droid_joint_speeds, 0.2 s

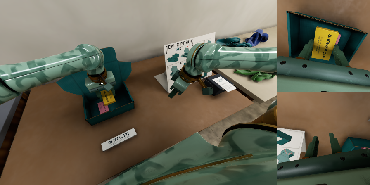R joints 91 85 -85 144 110 -97 65, 346 -303 157, 16 7 -98, -41 91 -1, 31. L joints 98 10 -94 87 122 -103 110, 482 -10 138, -2 -1 -100, -1 100 -1, 53. Torso joints 279. Base. Head -25 52. Camera 158 -31 527, 56 -26 -79, -42 -91 0

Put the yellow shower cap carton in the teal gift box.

[0.01, -0.01, 0.01, 0.03, 0.01, -0.03, 0.06, 0.72, -0.28, -0.43, -0.01, -0.73, -0.28, 0.13, -0.35, 0.57, 0.000, 0.000, 0.000, 0.00, 0.00, 0.00]
